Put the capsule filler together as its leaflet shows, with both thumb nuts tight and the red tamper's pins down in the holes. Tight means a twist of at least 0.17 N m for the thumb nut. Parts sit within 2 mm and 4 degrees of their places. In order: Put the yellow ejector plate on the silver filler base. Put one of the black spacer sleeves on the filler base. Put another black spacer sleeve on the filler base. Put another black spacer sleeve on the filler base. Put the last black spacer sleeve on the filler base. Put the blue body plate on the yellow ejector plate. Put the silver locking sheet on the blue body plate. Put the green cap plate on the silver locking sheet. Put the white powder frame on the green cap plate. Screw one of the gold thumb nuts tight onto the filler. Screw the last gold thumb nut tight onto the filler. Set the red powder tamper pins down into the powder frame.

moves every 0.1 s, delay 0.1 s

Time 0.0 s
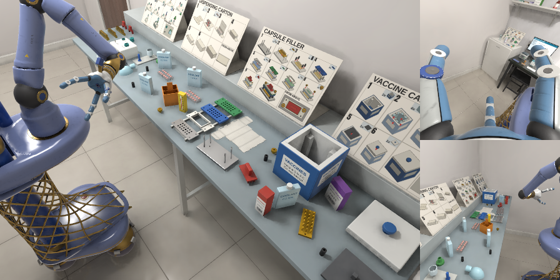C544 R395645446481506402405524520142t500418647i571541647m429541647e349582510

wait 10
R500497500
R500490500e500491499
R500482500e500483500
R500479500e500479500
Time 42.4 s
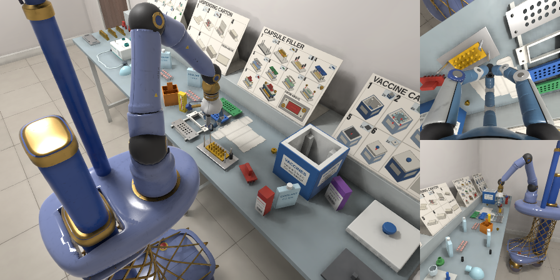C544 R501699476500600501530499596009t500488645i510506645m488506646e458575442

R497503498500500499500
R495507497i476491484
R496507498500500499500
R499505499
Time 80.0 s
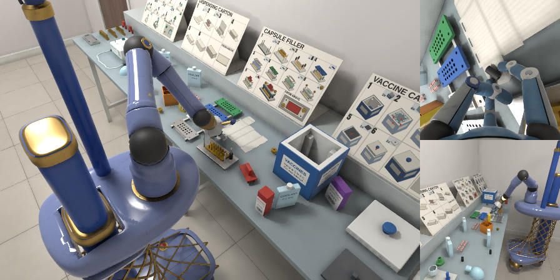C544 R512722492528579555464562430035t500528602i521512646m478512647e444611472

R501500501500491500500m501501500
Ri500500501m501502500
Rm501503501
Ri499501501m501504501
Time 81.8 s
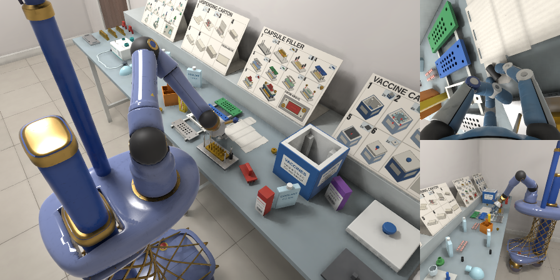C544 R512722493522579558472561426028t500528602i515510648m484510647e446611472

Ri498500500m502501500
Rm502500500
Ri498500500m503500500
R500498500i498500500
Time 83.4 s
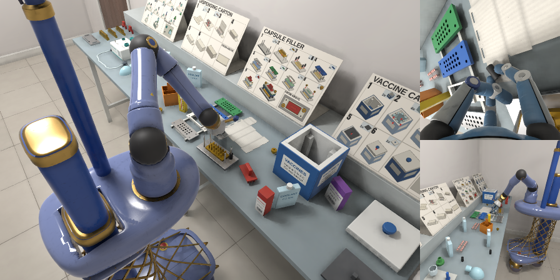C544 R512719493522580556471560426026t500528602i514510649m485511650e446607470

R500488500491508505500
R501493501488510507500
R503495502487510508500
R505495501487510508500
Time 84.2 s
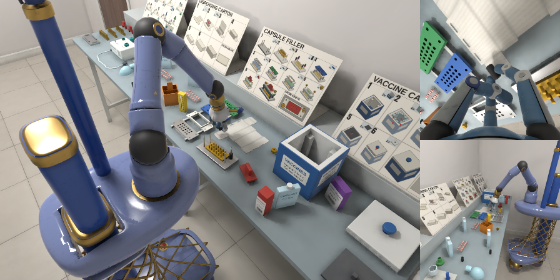C544 R514715493511597521438523425026t500528602i514510649m485511650e454593462

R504500500489510511500
R504500500489511512500
R504500500490511512500
R504500500491511513500
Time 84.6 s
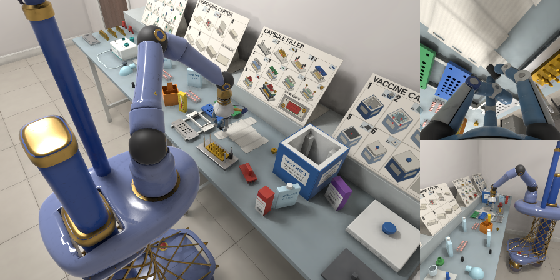C544 R515715493496600503424499435026t500528602i514510649m485511650e456602468

R504500500492511513500
R505501500492511513500
R504501500493510514500
R504501500494510514500
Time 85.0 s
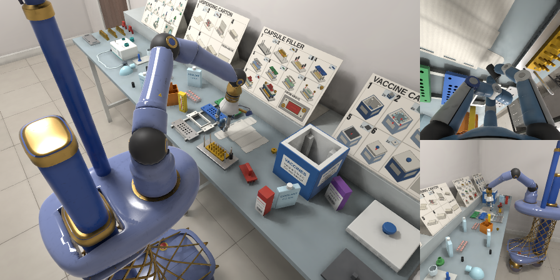C544 R516715493473596493417473451026t500528602i514510649m485511650e466610472

R505501499494510514500
R505501499495511515500
R505501500496511515500
R504501499497511515500
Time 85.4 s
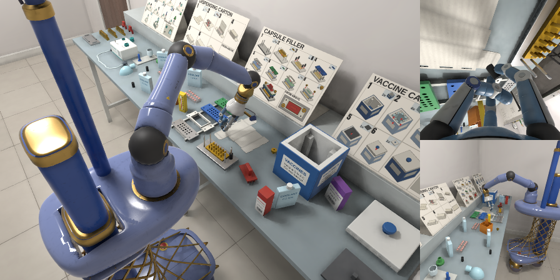C544 R517715493455589491418454466026t500528602i514510649m485511650e480618472

R504502499497511515500
R504503499497511515500
R503505499498511515500
R502506499499510515500
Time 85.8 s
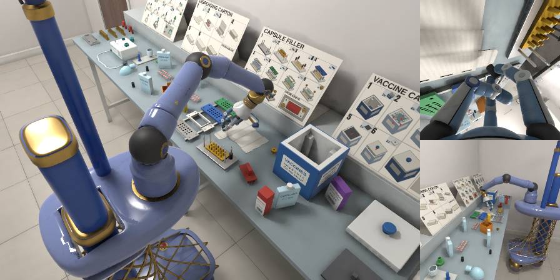C544 R518716493435576496426435482026t500528602i514510649m485511650e493626469

R501510499500508512500
R501514499501505507500
R500510500
R500504500500501501500
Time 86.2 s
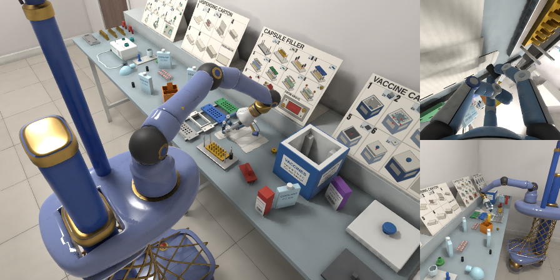C544 R518720493426567501433427488026t500528602i514510649m485511650e500633467

hold
hold
hold
R500503500501500501500
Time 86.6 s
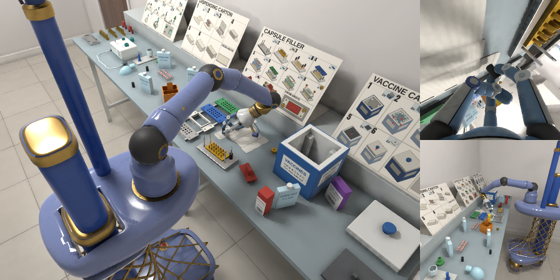C544 R518720493426567502433426488026t500528602i514510649m485511650e501633467

R500506500501500502500
R500506499501500502500
R500504500
R500503500
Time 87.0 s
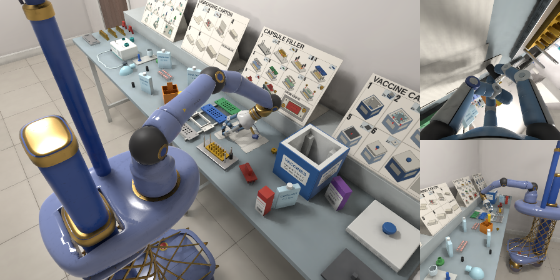C544 R518723493424565503435425487026t500528602i514510649m485511650e502636466

R500502500
R500501500
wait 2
Ri503502500m497502500
hold
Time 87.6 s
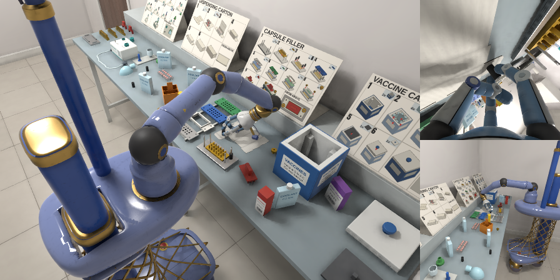C544 R518723493424565503435425487027t500528602i514511649m485511650e502636466

Ri503501500m497502500
Ri503501500m497501500
Ri504501499m496501499
hold
Ri504501499m496500499
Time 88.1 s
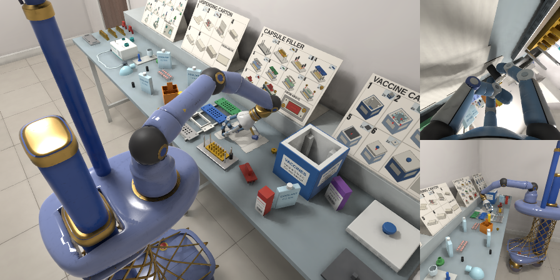C544 R518723493424565503435425487033t500528602i518512648m481513649e502636466

Ri504501499m496501499
hold
hold
Rm500500499
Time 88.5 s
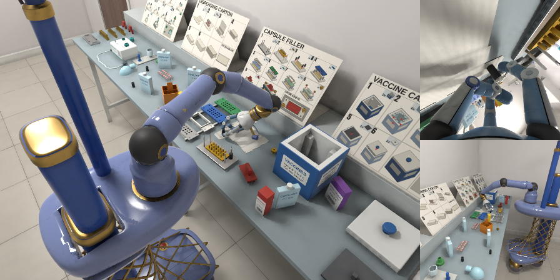C544 R518723493424565503435425487038t500528602i522513647m476514648e502636466

hold
R500498499
R500485499
R500472500
R499466500
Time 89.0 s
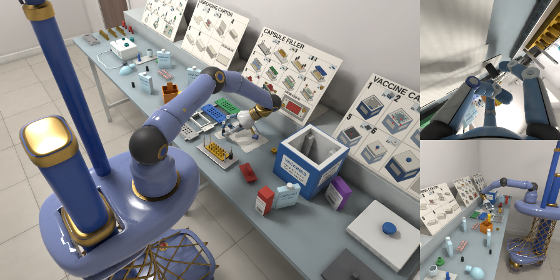C544 R518719493424565503435425487038t500528602i523513647m477514647e501632466

R499465500
R500465499
R500465499e498476493
R500466500e500477492
